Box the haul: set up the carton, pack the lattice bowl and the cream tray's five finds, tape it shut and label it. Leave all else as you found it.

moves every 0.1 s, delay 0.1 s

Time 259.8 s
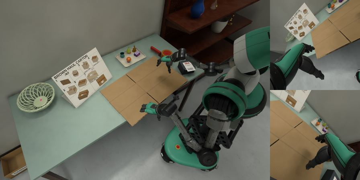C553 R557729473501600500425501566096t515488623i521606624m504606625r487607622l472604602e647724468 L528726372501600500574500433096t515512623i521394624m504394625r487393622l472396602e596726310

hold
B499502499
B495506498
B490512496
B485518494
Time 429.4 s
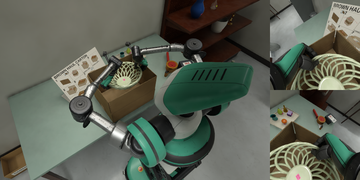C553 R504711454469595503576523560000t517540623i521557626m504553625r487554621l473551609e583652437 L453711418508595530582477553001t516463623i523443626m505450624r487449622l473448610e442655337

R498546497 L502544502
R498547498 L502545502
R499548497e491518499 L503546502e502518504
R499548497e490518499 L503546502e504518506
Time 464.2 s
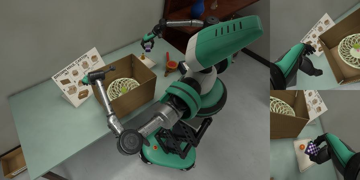C553 R525705508509600502400509498037t515520624i523572626m506572625r490543556l478542551e629654508 L442689395500600500565500424075t515499625i521408625m504409626r487407621l473406607e495661303

R483466451499480496500e472483499
R478476448499482497500
R472484446500484497500
R468491444499485497500
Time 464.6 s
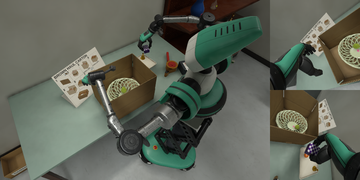C553 R517694488513599505405513473037t515520624i523572626m506572625r490543556l478542551e616649507 L442689395500600500565500424075t515499625i521408625m504409626r487407621l473406607e495661303

R466496443499486497500e449489490
R465499442499486498500e448491486
R464498442500486499500e448493482
R464500442500486499500e447498478
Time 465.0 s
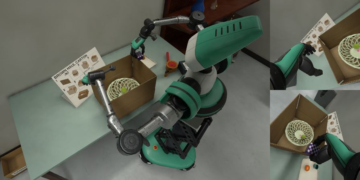C553 R505693468515599507411517457037t515520624i523572626m506572625r490543556l478542551e601645504 L442688395500600500565500424075t515499625i521408625m504409626r487407621l473406607e495661303

R464499442500487498500e448498473
R465499442499487498500e449498468
R465499443499487499500
R466500444500487499500
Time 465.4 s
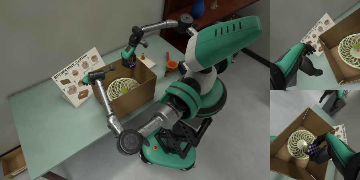C553 R489693442517598510423519439037t515520624i523572626m506572625r490543556l478542551e574644489 L442689395500600500565500424075t515499625i521408625m504409626r487407621l473406607e495661303

R469507449500488499500
R473516458500490499500
R479530470499493500500e475516473
R486541482500496500500e484525483
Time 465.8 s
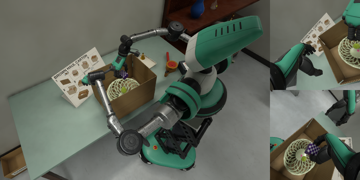C553 R479697426518598512432521429037t515520624i523572626m506572625r490543556l478542551e562648477 L442689394500600500565500424075t515499625i521408625m504409626r487407621l473406607e495661303

R492552491e489533492
R495558497
R497562499500500501500e497540499
R497562500e499541497
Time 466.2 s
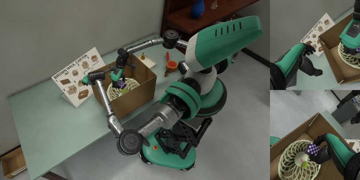C553 R476721422518598512434521428037t515520624i523572626m506572625r490543556l478542551e556663471 L442689395500600500565500424075t515499625i521408625m504409626r487407621l473406607e495661303

R497563499e500544493
R496561498
R497562498
R497561499e501538481
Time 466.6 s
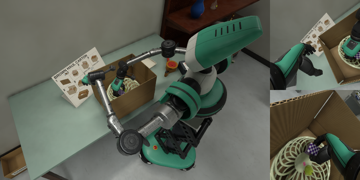C553 R475743421517598512434521428037t515520624i523572626m506572625r490543556l478542551e556676468 L442689395500600500565500424075t515499625i521408625m504409626r487407621l473406607e495661303

R498554499
R499540499
R499522501t501509499i500496499m500495499
Rt501500500i500501500m500500501
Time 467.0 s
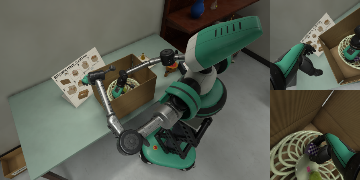C553 R474762421517598512434521428037t515519624i523571625m506571625r490543556l478542551e556688461 L442689395500600500565500424075t515499625i521408625m504409626r487407621l473406607e495661303

R500501500t501500500m500501500
R500498499t500499500i500502500m500503500
Rt500499500i500503500m500504500
Rt500499500i500504500m500505500
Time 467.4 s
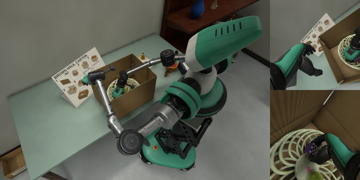C553 R474763421517598512434520428041t516516625i523573625m506571625r490543556l478542551e556689460 L442689395500600500565500424075t515499625i521408625m504409626r487407621l473406607e495661303

R500499500t499496499i500507500m500511500r500500503l500499503
Ri500505500m500512500r500499504
Rt500498500m500511500r500498507l501498506
Rt500501500i501503500m500507500
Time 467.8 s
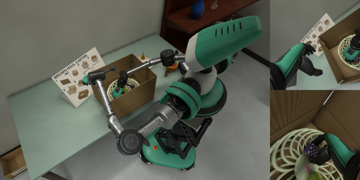C553 R474762421517598512434520428051t515512624i523578625m506579625r490542559l478541554e556689461 L442689395500600500565500424075t515499625i521408625m504409626r487407621l473406607e495661303

Rm500507501r500500503l500500503
R500486499t500501500r500500502l500500502
R500467499i501502500r500500502
R500450499i500501500
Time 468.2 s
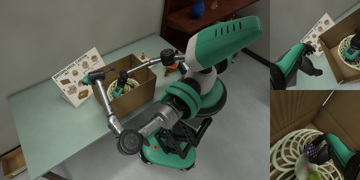C553 R474759421517598512434520428053t515513624i524580625m506582625r490541564l478540558e556689461 L442689395500600500565500424075t515499625i521408625m504409626r487407621l473406607e495661303

R501442500i500499500m500499500r500500502l501500501e500471517
R503438502m500495500e500468517
R504435503m500495500e501468515
R505433503e502470512
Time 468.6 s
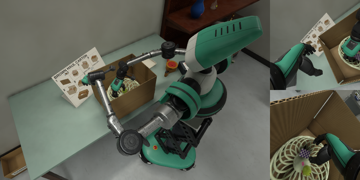C553 R474737421516598513434520428053t515513624i524580625m506582626r490541566l479539559e556679468 L442689394500600500565500424075t515499625i521408625m504409626r487407621l473406607e495661303

R505432503e500466508
R506434503e502460507
R507438506t500501500i500499500m500498500e503459506
R511447514500503500500t500503500i500498500m500498499r500500499e511465514
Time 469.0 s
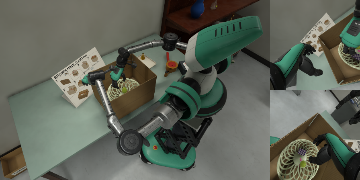C553 R476711422516598512434520428052t515514624i524580625m506580626r490541566l479539559e557665472 L442689395500600500565500424075t515499625i521408625m504409626r487407621l473406607e495661303

R517459524499505500500t500500501i500499500m500499500r500499500e518475523
R524476537499508501500t500502500i500499500m500498500
R529488548500510501500t500506500i499496500m500496500r500500499l500500499
R534498555500512501500t500503500i500498500m500498500r500501500l500500501
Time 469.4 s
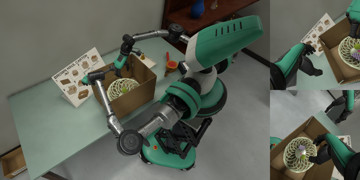C553 R483696433516598511428519433048t515515625i524578625m506578625r490540566l479539559e564654481 L442689394500600500565500424075t515499625i521408625m504409626r487407621l473406607e495660303

R535501557500513501500t500505499i500497499m500497499r500500499l500499500
R536503557500513502500t500499500i500499500m500499500r500500501e552501537
R536503558500513502500t499500500
R536503558500513502500t500501500
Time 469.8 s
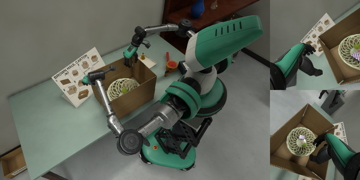C553 R497696456514599508417516447041t515519624i524575625m506575625r490540566l479539559e582655498 L442689395500600500565500424075t515499625i521408625m504409626r487407621l473406607e495661303

R536502558500513501500t500500501l500501500
R536503558500512501500t500501500i500499500m500499500e551503515
R536503558500512501500t500507499i500496499m500496499r500500498l500501499
R533506557501513502500t500503500i500497500m500497500r500500499l500500501
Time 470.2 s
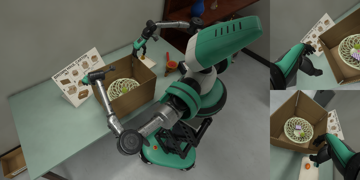C553 R511698479513599505409514462040t515520625i523574625m506575625r490540566l479539559e604657507 L442689395500600500565500424075t515499625i521408625m504409626r487407621l473406607e495661303

R529511555501514502500t500504500l501500500
R522517554500515502500t500499500i500501500m500500501r500500501l500500501
R516524554500515502500t500502500i500499500m500499500
R509532552500516502500t500499500
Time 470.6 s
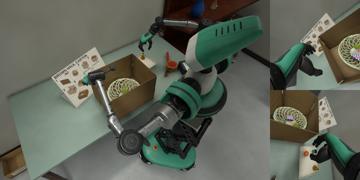C553 R523704503510599503402511484033t515524624i524572625m506572625r490540566l478539560e624662509 L442689395500600500565500424075t515499625i521408625m504409626r487407621l473406607e495661303

R503538551501517502500i500498500e511509499
R498542549501518503500m500499500e502509500
R496544549500519503500
R495547549500519503500
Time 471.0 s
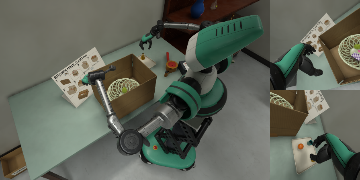C553 R523718521508600501400508504033t515523624i523571625m506571625r490540566l478539560e627664509 L442689395500600500565500424075t515499625i521408625m504409626r487407621l473406607e495660303

R495546549501518504500
R495547548501518504500
R496547548501518504500
R495547548501519504500
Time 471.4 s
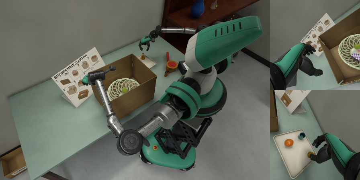C553 R521737540504600499404504529032t515523624i523570625m506570625r490540566l478539560e623671509 L442689395500600500565500424075t515499625i521408625m504409626r487407621l473406607e495661303

R495546548501519503500e471518496
R495534534501514503500e476513496
R497516517
hold
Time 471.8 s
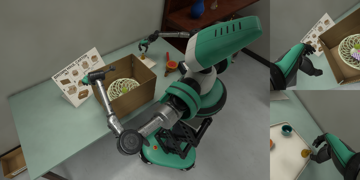C553 R520753556500600499413501549032t515523624i523570625m506570625r490540566l478539560e613678508 L441689395500600500565500424075t515499625i521408625m504409626r487407621l473406607e495661303

hold
hold
hold
hold
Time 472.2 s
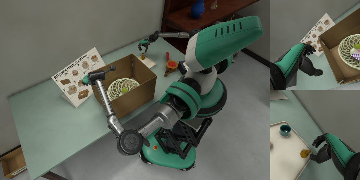C553 R520753556500600500413500549032t515523624i523570625m506570625r490540566l478539560e612678507 L442689394500600500565500424075t515499625i521408625m504409626r487407621l473406607e495661303

R499500500
hold
hold
hold
R500510500
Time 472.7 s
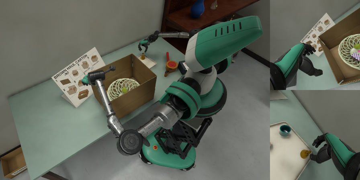C553 R519753556500600500413500549032t515523624i523570625m506570625r490540566l478539560e612678507 L442689395500600500565500424075t515499625i521408625m504409626r487407621l473406607e495661303

R500520500
R501528499
R500527500t500503500i500498500m500497500
R500519500t500505500i500496500m500495500
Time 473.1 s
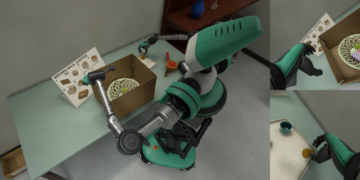C553 R520761556500600500413500549032t515523624i523570625m506570625r490540566l478539560e610682506 L442689395500600500565500424075t515499625i521408625m504409626r487407621l473406607e495661303

R500509500i500496500m500495500
Rt500504500i500496500m500495500
Rt500504500i500496500m500495500
R500500500t500504500i500496500m500495500
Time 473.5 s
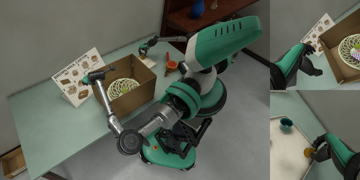C553 R519764556500600500413500549020t515529624i524565625m506563625r490540566l478539560e608684505 L442689395500600500565500424075t515499625i521408625m504409626r487407621l473406607e495661303

Rt500504500i500496500m500495500
Rt500504500i500496500m500495500
R500500500t500504500i500496500m500495500
Rt499500500i500495500m500495500
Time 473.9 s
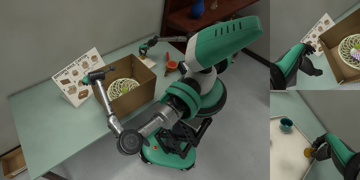C553 R519764556500600500413500549011t515533624i524560625m506558625r490540566l478539560e608684505 L442689395500600500565500424075t515499625i521408625m504409626r487407621l473406607e495661303

R500501500t500499500i500495500m500495500
Ri500495500m500495500
Ri500495500m500499500
Rt500502499i500498500m500499499
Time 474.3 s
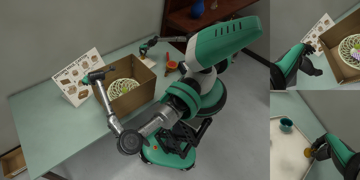C553 R519765556500600500413500549006t515532625i524554625m506552626r490540566l478539560e608684505 L442689395500600500565500424075t515499625i521408625m504409626r487407621l473406607e495661303

R501500500t501509498i499498499m500497498r500500499l501500499
R501493500m500496498r500500497l501500498
R501483500i499498499m500495498l500500497
R500466500t500508498i499496498m499494498r500500497
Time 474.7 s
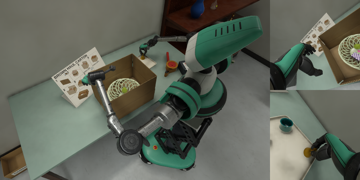C553 R520763556500600500413500549002t516536624i523554625m506552625r490540564l479539558e608684505 L442689395500600500565500424075t515499625i521408625m504409626r487407621l473406607e495661303

R500452499t500508498i499494498r500500497l500500498e512477508
R500444500t500509497i499494498r500500497l501501498e513474507
R500447499t500511496i499493497m500496498r500500497l501501498e511477505
R500465499t500512496i498492497l500501498
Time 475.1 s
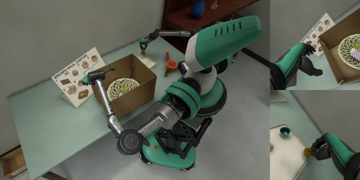C553 R520743556500600501413499549000t515537624i524553625m506549624r490540560l479540555e615674508 L442689395500600500565500424075t515499625i521408625m504409626r487407621l473406607e495661303

R500485499t500512496m500496498r500501498l500500498
Rt500513496i498491497l500500498
Rt500514495i498490496m500495498r499501498l500501498
hold
